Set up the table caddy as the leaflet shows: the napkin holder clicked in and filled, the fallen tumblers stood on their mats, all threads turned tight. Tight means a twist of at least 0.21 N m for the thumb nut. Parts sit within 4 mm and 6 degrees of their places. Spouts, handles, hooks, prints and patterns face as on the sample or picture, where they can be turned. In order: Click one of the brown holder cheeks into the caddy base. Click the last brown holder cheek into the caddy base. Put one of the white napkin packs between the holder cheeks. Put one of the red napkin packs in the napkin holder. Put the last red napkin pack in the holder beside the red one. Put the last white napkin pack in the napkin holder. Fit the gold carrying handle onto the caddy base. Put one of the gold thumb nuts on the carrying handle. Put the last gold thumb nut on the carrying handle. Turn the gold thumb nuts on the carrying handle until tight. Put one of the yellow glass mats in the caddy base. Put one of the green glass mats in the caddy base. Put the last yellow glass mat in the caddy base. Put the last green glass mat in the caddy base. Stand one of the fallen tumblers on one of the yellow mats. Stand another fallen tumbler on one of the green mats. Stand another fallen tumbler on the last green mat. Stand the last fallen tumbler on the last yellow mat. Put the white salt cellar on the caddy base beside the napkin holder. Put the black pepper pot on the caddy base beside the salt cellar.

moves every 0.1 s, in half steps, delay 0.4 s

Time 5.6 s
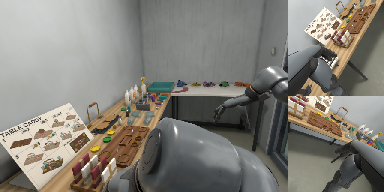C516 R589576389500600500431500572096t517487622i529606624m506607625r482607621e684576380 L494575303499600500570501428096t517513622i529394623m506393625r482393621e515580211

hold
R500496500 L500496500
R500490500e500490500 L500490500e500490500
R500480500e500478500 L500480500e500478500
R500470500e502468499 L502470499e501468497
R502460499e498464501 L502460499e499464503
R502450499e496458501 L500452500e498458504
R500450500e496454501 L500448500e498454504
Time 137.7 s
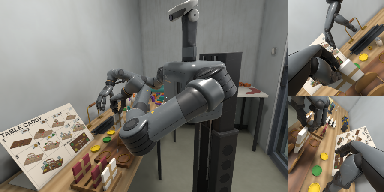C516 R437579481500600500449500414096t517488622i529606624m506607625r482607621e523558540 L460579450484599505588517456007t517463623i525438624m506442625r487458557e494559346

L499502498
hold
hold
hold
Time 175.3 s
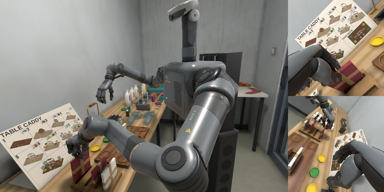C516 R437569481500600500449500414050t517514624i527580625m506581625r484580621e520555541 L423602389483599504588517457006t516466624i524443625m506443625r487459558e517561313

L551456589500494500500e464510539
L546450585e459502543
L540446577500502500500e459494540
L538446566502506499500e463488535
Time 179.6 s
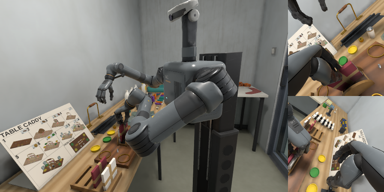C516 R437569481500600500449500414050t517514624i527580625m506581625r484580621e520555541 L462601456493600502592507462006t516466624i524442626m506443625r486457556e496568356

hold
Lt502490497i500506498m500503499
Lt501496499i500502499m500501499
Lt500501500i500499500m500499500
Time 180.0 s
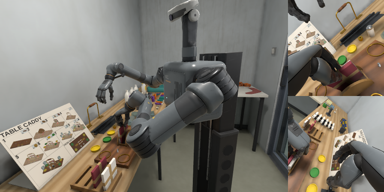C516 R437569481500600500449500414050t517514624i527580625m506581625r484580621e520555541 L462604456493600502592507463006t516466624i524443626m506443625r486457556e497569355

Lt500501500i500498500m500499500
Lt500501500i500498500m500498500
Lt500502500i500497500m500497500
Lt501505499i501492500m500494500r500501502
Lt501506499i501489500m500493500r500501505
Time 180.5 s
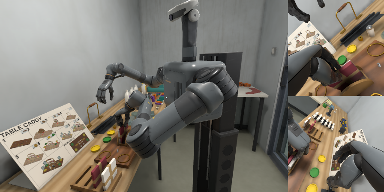C516 R437569481500600500449500414050t517514624i527580625m506581625r484580621e520555541 L462604456493600502592507463009t516468625i524442625m506442625r486457556e497569355

Lt501503499i501490499m500495500r500500506
Li500496500r500501505
L500498500t500499500i500501500r500501505
L502484499i500503500r500501504
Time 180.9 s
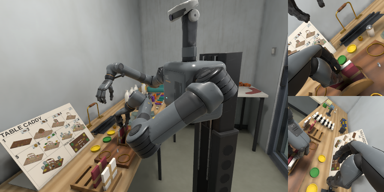C516 R437569481500600500449500414050t517514624i527580625m506581625r484580621e520555541 L462604456493600502592507463016t517471624i525438625m506438625r487458557e497569355

L499470496499500498500t500501500i500501500m500499500r500501503e491484497
L495462482498502494500t500501500
L489462459497504488500m500499500
L482470428496508481500
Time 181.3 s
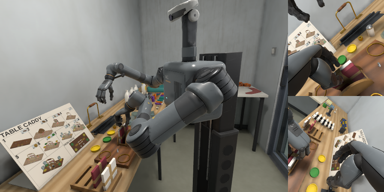C516 R437569481500600500449500414050t517514624i527580625m506581625r484580621e520555541 L462604456493600502592507463023t517473624i525432625m506434625r487459563e497569356

L478480404497512475500
L476488390500512478500
L478492389504512485500e538488404
L477498392507510493500e549490406
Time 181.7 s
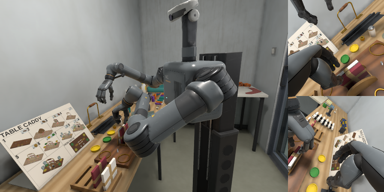C516 R437569481500600500449500414050t517514624i527580625m506581625r484580621e520555541 L461596450500600501592501460024t517474624i525433625m506433625r487460566e495566352

L475502396509508499500e558494412
L477508402511506505500e567498420
L476512405512504511500e571498427
L476518408510502518500
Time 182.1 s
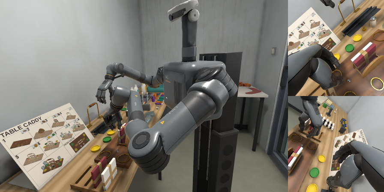C516 R436569481500600500449500414050t517514624i527580625m506581625r484580621e520555541 L456594427513599502587489452024t517474624i525433625m506433625r487460566e501563334

L477522407509498523500
L480526404502492528500
L485528404496486527500
L490524422493486522500
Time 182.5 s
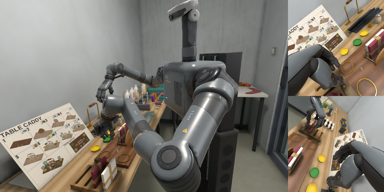C516 R437569481500600500449500414050t517514624i527580625m506581625r484580621e520555541 L450595406508599509585498448024t517474624i525433625m506433625r487460566e515562316

L492518445491488516500
L495510472493494507500
hold
hold
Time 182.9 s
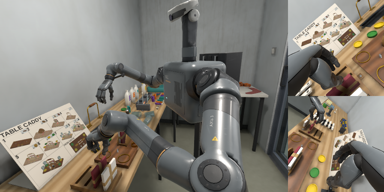C516 R437569481500600500449500414050t517514624i527580625m506581625r484580621e520555541 L446601386488599510587515454024t517474624i525433625m506433625r487460566e533563305

hold
L500500500
hold
L501506502
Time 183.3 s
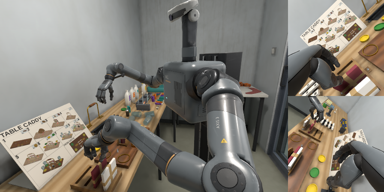C516 R437569481500600500449500414050t517514624i527580625m506581625r484580621e520555541 L445602381483598506588518456024t517474624i525433625m506433625r487460566e538564303

L505516504497498499500
L505524504
L503526501
L500526500
L500526500
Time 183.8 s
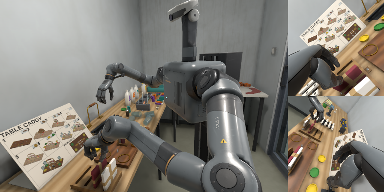C516 R437569481500600500449500414050t517514624i527580625m506581625r484580621e520555541 L445603381483598505588517456024t517474624i525433625m506433625r487460566e538564304

L500520500
hold
hold
Lt500497500i500503500m500503500
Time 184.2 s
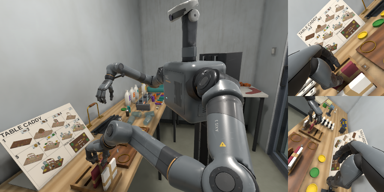C516 R437569481500600500449500414050t517514624i527580625m506581625r484580621e520555541 L445609381483599504589517457024t517474624i525433625m506433625r487460566e539567305

Lt500495500i499505500m500505500
Lt500495500i499506500m500505500
Lt500495500i499506500m500505500
Lt500496500i499506500m500505500
Lt500496500i499506500m500505500
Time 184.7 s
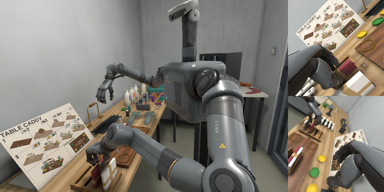C516 R437569481500600500449500414050t517514624i527580625m506581625r484580621e520555541 L445611381483599504589517457023t517473624i525433625m506434625r487460566e539568306

Lt500501500i500501500m500505500
Lm500505500
Li500500499
Lt500493499i500505499m500501499
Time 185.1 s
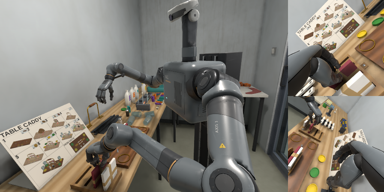C516 R437569481500600500449500414050t517514624i527580625m506581625r484580621e520555541 L445611381483599504589517457010t517467624i525440625m506440625r487460566e539568306

Lt501488497i499507498m500502498r500500498
Lt501486496i499508498m500503497r500500497
Lm500504497
Lm500505498r500500497
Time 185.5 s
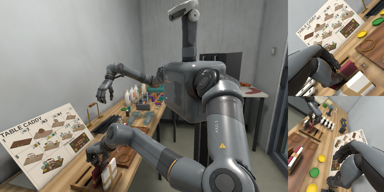C516 R437569481500600500449500414050t517514624i527580625m506581625r484580621e520555541 L445611381483599504589517457009t517469624i525441625m506445625r487460566e539568306

Lt501489497r500500497
hold
Lr500500497
L500498500
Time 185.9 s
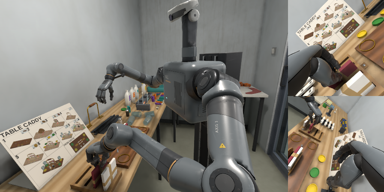C516 R437569481500600500449500414050t517514624i527580625m506581625r484580621e520555541 L445611381483599504589517457006t517466624i524442625m506444624r487460563e539568306

L500482500
L500462500m500504498r500499498
L500450500
L501448504
L501456530500494500500r500499499e473494506
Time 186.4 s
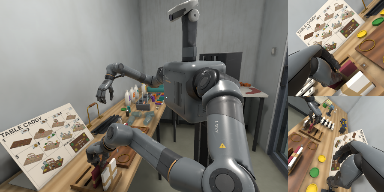C516 R437569481500600500449500414050t517514624i527580625m506581625r484580621e520555541 L445611381483599504589517457006t517467624i524443625m506445625r487460560e539568306

L502468559500488500500
L503472585500482500500
L505470599500480500500
L508456601500482500500
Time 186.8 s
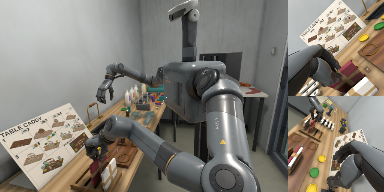C516 R437569481500600500449500414050t517514624i527580625m506581625r484580621e520555541 L445601382483598504589517457006t517467624i524443625m506444625r487459558e538564304

L514440592500486500500
L522432585500492500500
L525432580e431486562
L529444570500502500500
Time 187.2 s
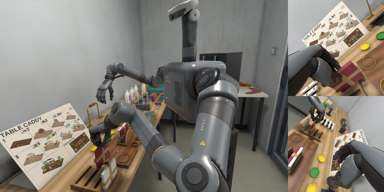C516 R437569481500600500449500414050t517514624i527580625m506581625r484580621e520555541 L446595398483599502593517468006t516467624i524443625m506444625r487458557e526571314

L530460562500506500500
L534472564502510499500
L541478571502514499500
L548486581500516500500
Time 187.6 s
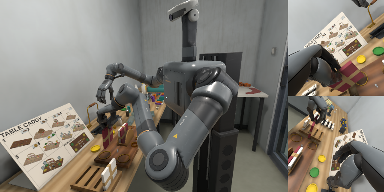C516 R437569481500600500449500414050t517514624i527580625m506581625r484580621e520555541 L450581417483598501595517474006t516467624i524443625m506444625r487458557e510571329

L554496589500516500500
L554506589501516502500e476492560
L549514583503514501500e472472544
L532526551502510499500e480476521
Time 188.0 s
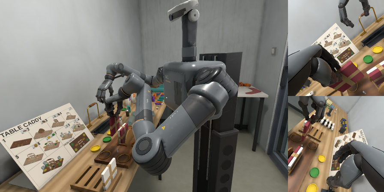C516 R437569481500600500449500414050t517514624i527580625m506581625r484580621e520555541 L458574431483599503593517468006t516467624i524443625m506444625r487458557e502570340

L514534520
L502526503
hold
hold
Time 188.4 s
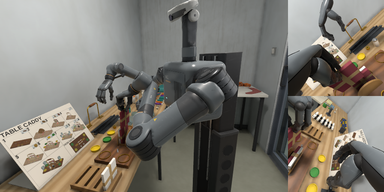C516 R437569481500600500449500414050t517514624i527580625m506581625r484580621e520555541 L469575450483598505589518458006t516467624i524443625m506444625r487458557e496567352

hold
L498510501501496497500
L495522503500492493500
L487522506500492493500
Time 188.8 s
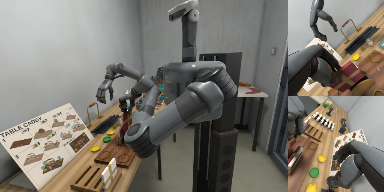C516 R437569481500600500449500414050t517514624i527580625m506581625r484580621e520556541 L471580452484599505588517456006t516467624i524443625m506444625r487458557e496567353

L481514508499494496500
L478508507
L477504506
L485510503t503489497i499508497r500499499
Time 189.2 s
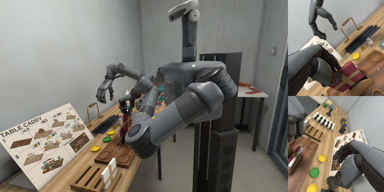C516 R437569481500600500449500414050t517514624i527580625m506581625r484580621e520556541 L470583453486599505590515459006t516467624i524443625m506444625r487458557e496568354

L494518502
L498526501
L498528501
L500534500
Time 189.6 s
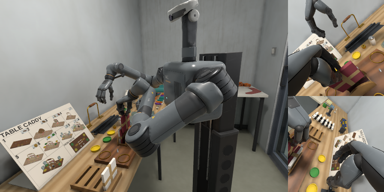C516 R437569481500600500449500414050t517514624i527580625m506581625r484580621e520555541 L466585454488599504591513461006t516467624i524443625m506444625r487458557e496568356

L500540500
L500540500
L500538500e507506493
L500536500e505504494
